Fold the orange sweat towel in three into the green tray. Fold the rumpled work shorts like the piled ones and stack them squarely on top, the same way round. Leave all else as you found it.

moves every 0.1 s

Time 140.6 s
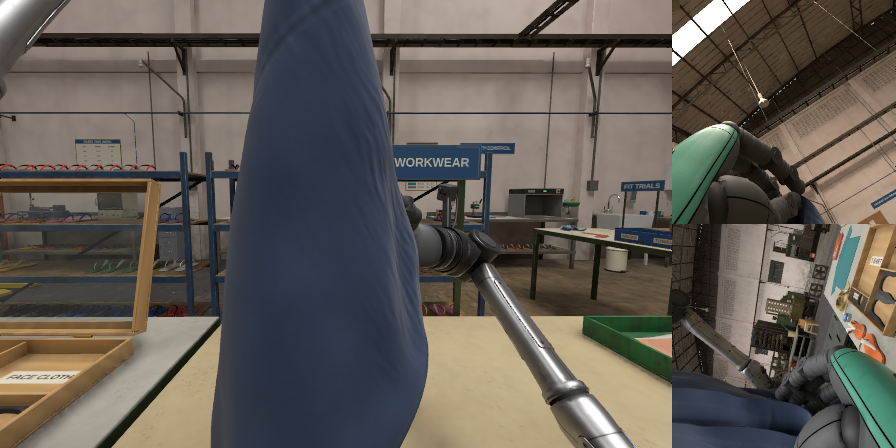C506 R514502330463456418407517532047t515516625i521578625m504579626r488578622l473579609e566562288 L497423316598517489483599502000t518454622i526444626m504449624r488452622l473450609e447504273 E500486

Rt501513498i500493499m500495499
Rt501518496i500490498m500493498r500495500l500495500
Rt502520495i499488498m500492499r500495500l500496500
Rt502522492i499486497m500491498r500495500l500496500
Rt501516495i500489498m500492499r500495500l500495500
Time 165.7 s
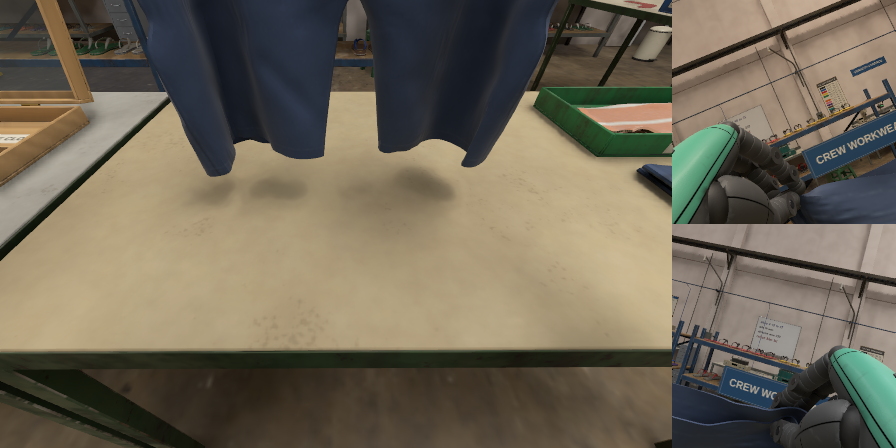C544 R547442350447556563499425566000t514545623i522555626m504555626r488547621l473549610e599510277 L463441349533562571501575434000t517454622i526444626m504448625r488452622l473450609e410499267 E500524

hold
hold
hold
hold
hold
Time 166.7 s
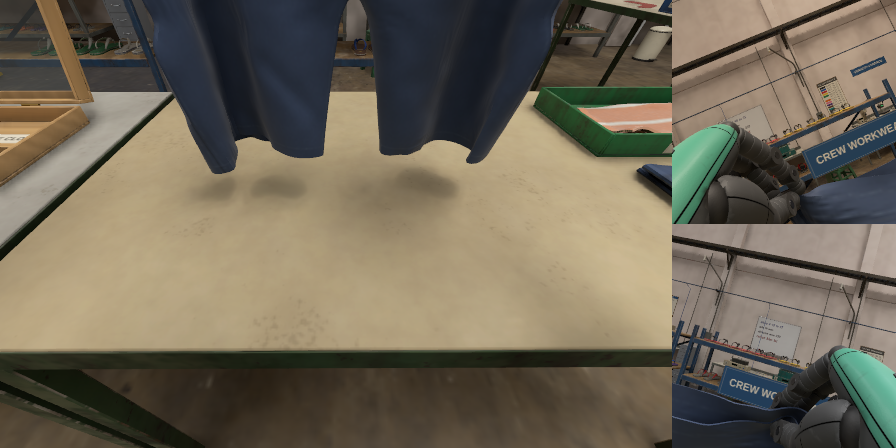C544 R547442350447556563499425566000t514545623i522555626m504555626r488547621l473549610e599510277 L463441349533562571501575434000t517454622i526444626m504448625r488452622l473450609e410499267 E500524

hold
hold
hold
hold
hold
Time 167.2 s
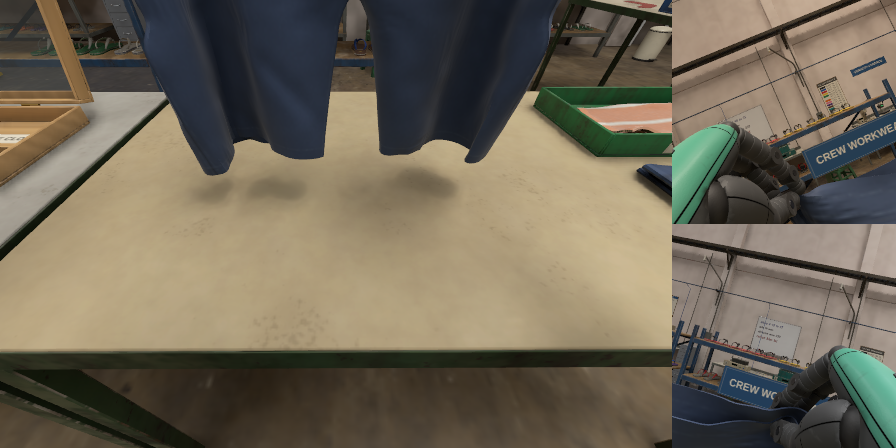C544 R547442350447556563499425566000t514545623i522555626m504555626r488547621l473549610e599510277 L463441349533562571501575434000t517454622i526444626m504448625r488452622l473450609e410499267 E500524

hold
hold
hold
hold
hold
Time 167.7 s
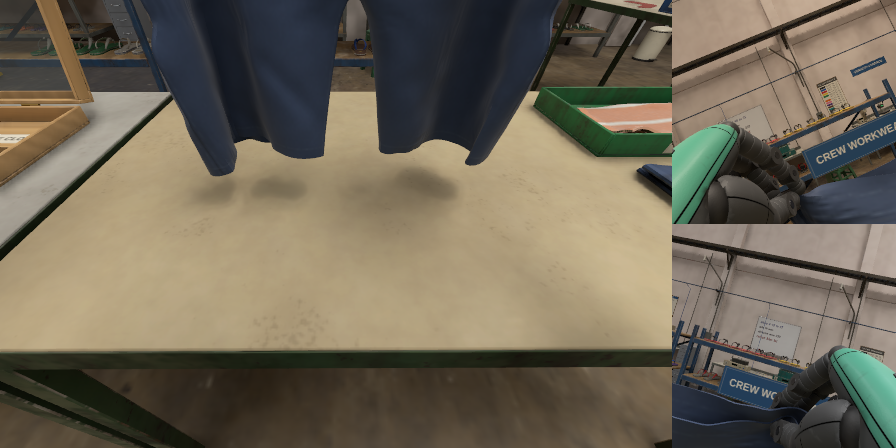C544 R547442350447556563499425566000t514545623i522555626m504555626r488547621l473549610e599510277 L463441349533562571501575434000t517454622i526444626m504448625r488452622l473450609e410499267 E500524

hold
hold
hold
hold
R500500496501500500500 L500499495501500500500
R501500491502500500500 L500500491502500500500
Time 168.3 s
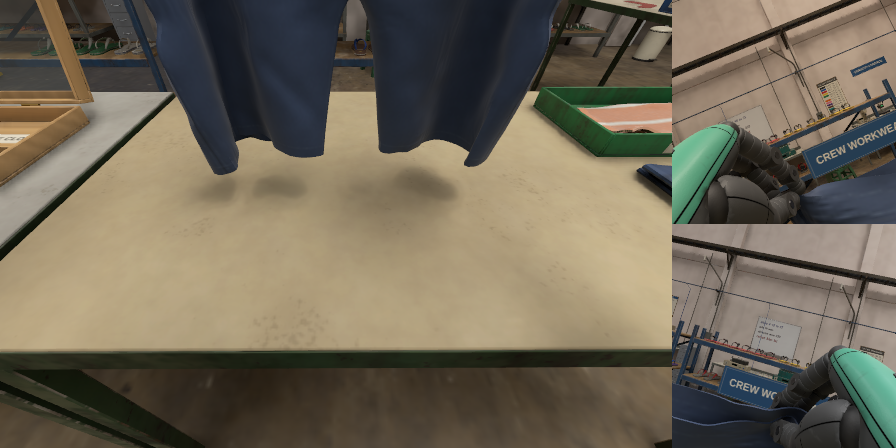C544 R547442349447556563499425566000t514545623i522555626m504555626r488547621l473549610e599510277 L463441348533562571501575434000t517454622i526444626m504448625r488452622l473450609e410499266 E500524

R502501484503500500500 L499501484503500500500
R502501479505500500500 L499502479504500500500
R502502473506500500500 L498504473506500500500
R503503469507500500500 L498505468507500500500
R503504465507500500500 L498505465507500500500
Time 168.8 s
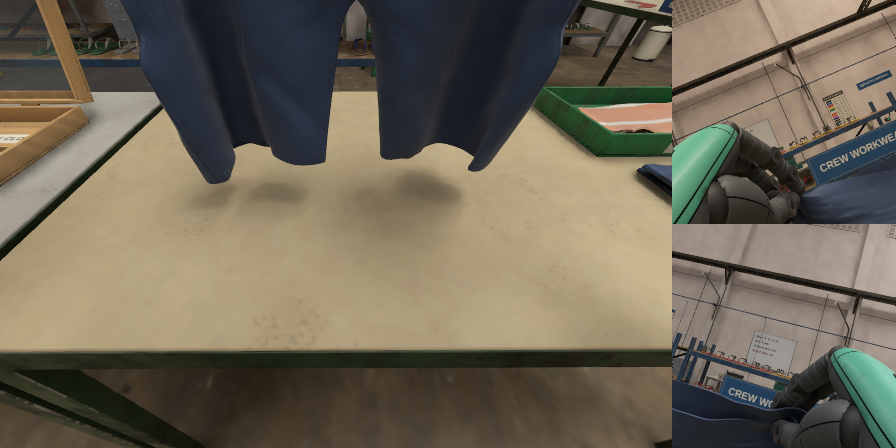C544 R548443339447550568499419559000t514545623i522555626m504555626r488547621l473549610e606516274 L463443337533555577501581441000t517454622i526444626m504448625r488452622l473450609e402504262 E500524

R502505464508499500500 L499506464507500500500
R501506464508499500500 L499507465507500500500e480511482
R501506465508500500500 L499507465507500500500e481510481
R501506464507500500500 L499507464507500500500e481511480
R500506463507499500500 L499507463507500500500
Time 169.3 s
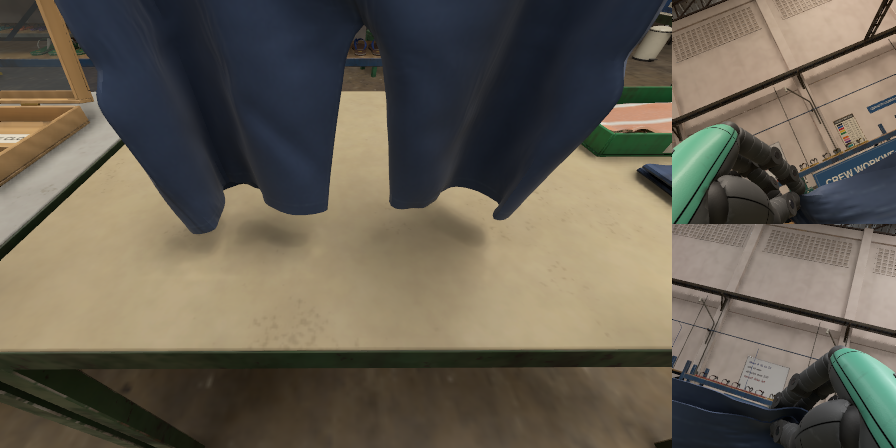C544 R549446322447540575500412547000t514545623i522554626m504555626r488547621l473549610e616523267 L463446320533545583501588453000t517453622i526444626m504448625r488452622l473450609e393510254 E500524

R500508463507499500500e517511481 L499509464507500501500
R500509464507500500500e518509477 L500509465507500501500
R501510465507500500500e518510475 L500510466507500500500
R501510466507500500500e517512475 L500510466507501500500
R501513469506499500500 L499513468506501500500
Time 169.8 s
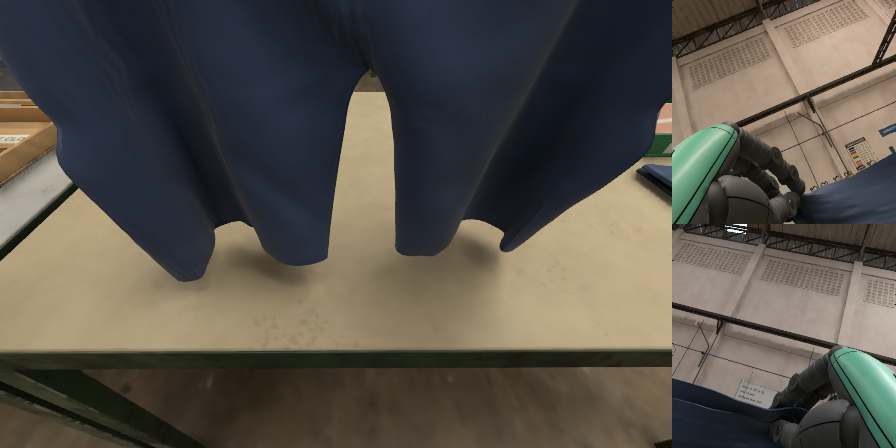C544 R549450306447531579500407537000t514545623i522554626m504555626r488547621l473549610e625529256 L463450304532535588501593463000t517453622i526444626m504448625r488452622l473450609e385516243 E500524

R501514472506499500500 L499515472505500500500
R500516478504500499500 L499517478504500500500t502476487
R500515483503500499500 L500516483
R500512488 L500513489501500500500
R500509492 L500509493501500500500
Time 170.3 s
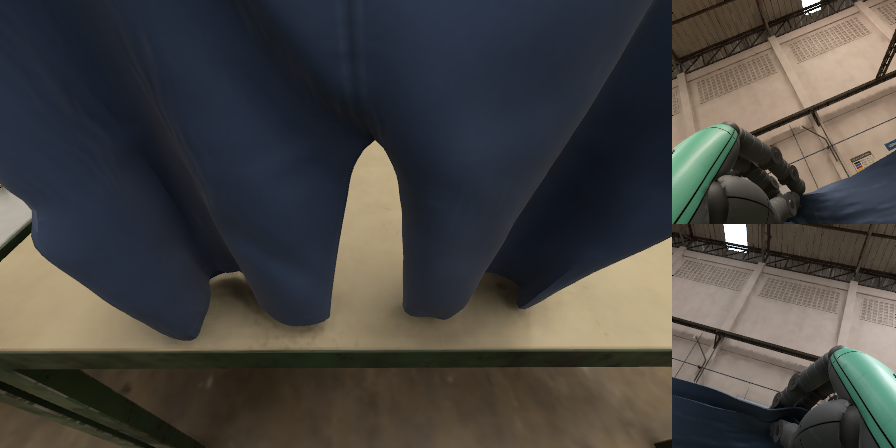C544 R550458294447525581499404529000t514545623i522554626m504555626r488547621l473549610e631535244 L463458292532528590501596471000t517453622i526444626m504448625r488452622l473450609e381521232 E500524

R500505496500500500500 L500505497
hold
hold
hold
L500499499
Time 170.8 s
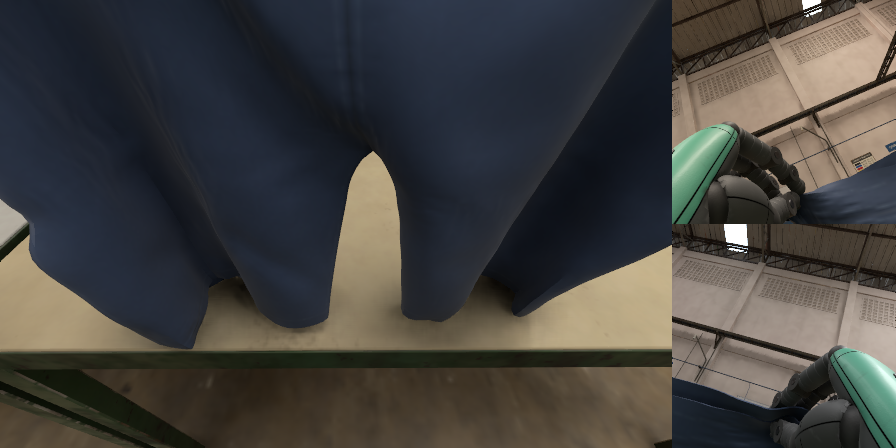C544 R549459293447525581499404529000t514545623i522554626m504555626r488547621l473549610e631536243 L463459292533527591501596471000t517453622i526444626m504448625r488452622l473450609e380522230 E500524

hold
hold
R501501503 L499501503
R501504507499500500500 L499504506499500500500
R501508512498500500500 L499508511497500500500
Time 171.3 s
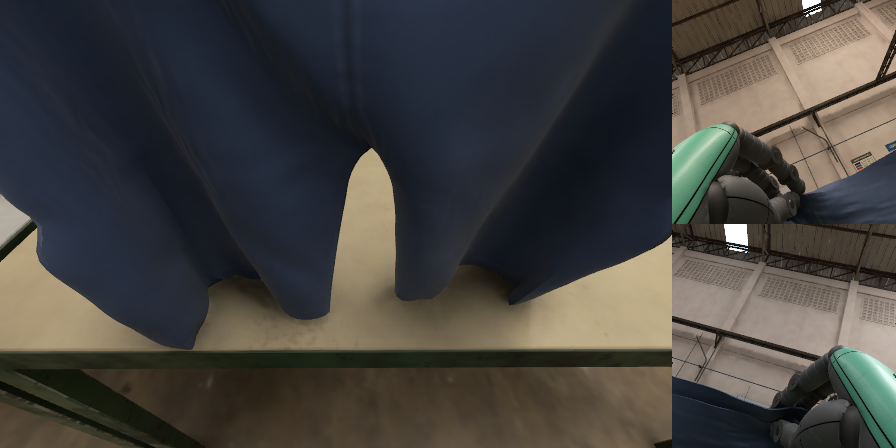C544 R550460294447525581499404529000t514545623i522554626m504555626r488547621l473549610e631537243 L463459292532527591501596471000t517453622i526444626m504448625r488452622l473450609e380522230 E500524

R500510515497500500500 L500510515497500500500
R500513520496500500500 L500513520496500500500
R500515523495500500500 L500515523495500500500
R500518527495500500500 L499517527494500500500
R500519529494500500500 L499519529494500500500
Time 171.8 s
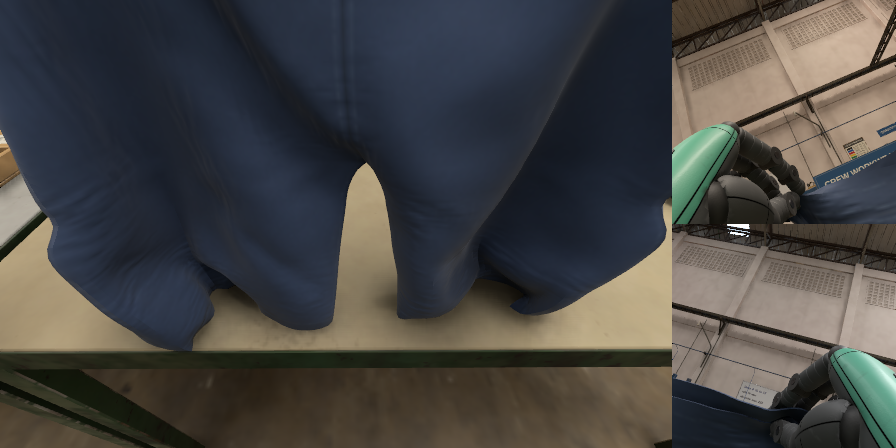C544 R549467305446531578499407536000t514545623i522554626m504555626r488547621l473549610e630540245 L463467303533535588500593463000t517453622i526444626m504448625r488452622l473450609e380524232 E500524

R501520531494500500500 L500520530494500500500
R501520530494500500500 L500521529494500500500
R500521530494500500500 L500520529494500500500
R500521530494500500500 L499521529494500500500e501502508
R500521530494500500500 L500521530494500500500e501501509
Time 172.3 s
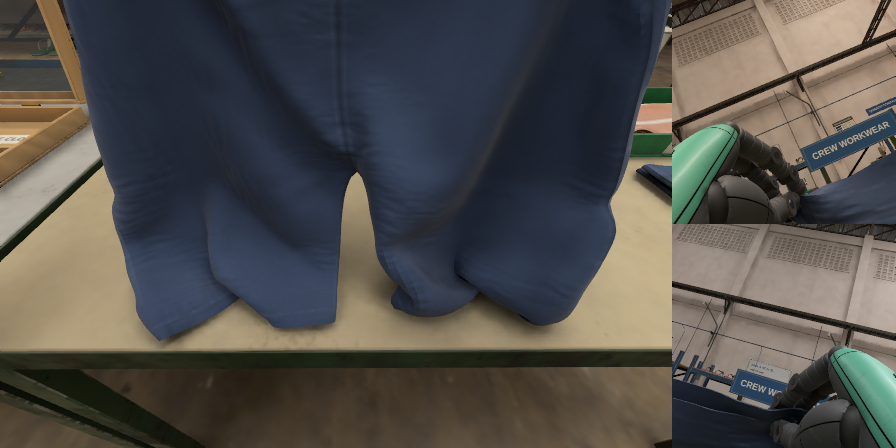C544 R549478320446539574499411546000t514545623i522554626m504555626r488547621l473549610e628544249 L463478318533544584500588453000t517453622i526444626m504448625r488452622l473450609e381526237 E500524

R500521529494500500500 L500520530495500500500
R500521529494501500500 L500520530495499501500
R500520530495501500500 L500520529495499501500
R500520530495501499500 L500520529494499501500
R500521530495501499500 L500520529494499500500
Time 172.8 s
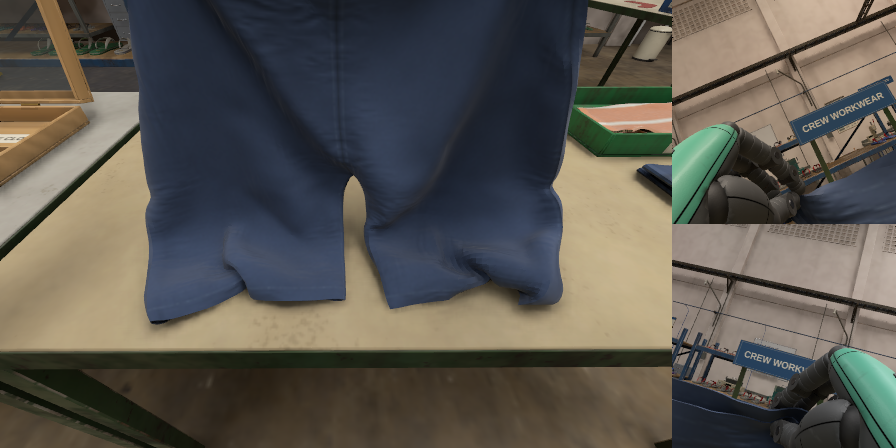C544 R549489335447547570499416555000t514545623i522554626m504555626r488547621l473549610e624548254 L462489333532552579500583445000t517453622i526444626m504448625r488452622l473450609e383527243 E500524

R500521529494502499500 L500520530495499500500
R500521529494502499500 L500521530495499501500
R500520529495501499500 L500521530495499501500
R500521530495501499500e492503510 L500521529495499501500e507502514
R500522529495501500500 L500521529495499500500e507501513
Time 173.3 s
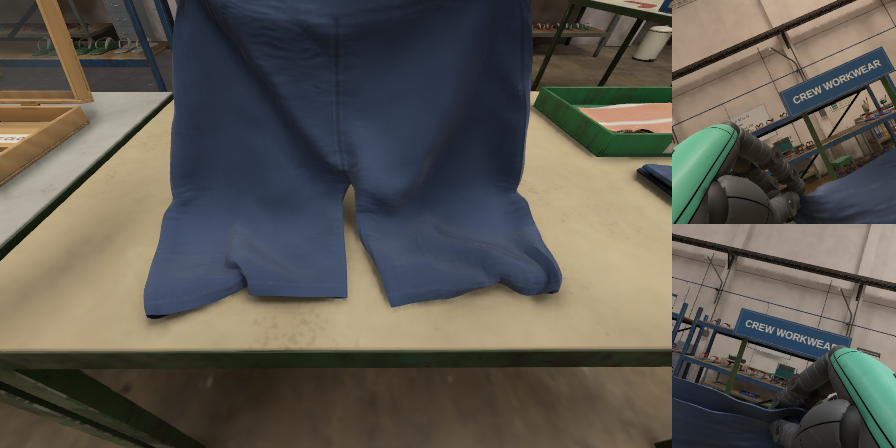C544 R549501351449555566498422563000t514545623i522555626m504555626r488547621l473549610e620551260 L462501349530560574500578437000t517453622i526444626m504448625r488452622l473450609e387529251 E500524

R500521528495501500500 L500520528495499501500
R500522528495501499500 L500522528495498501500
R500522529495501499500 L500522528495498501500
R500523528495502499500 L500523528494499500500
R500523527495502499500 L500523528494499501500
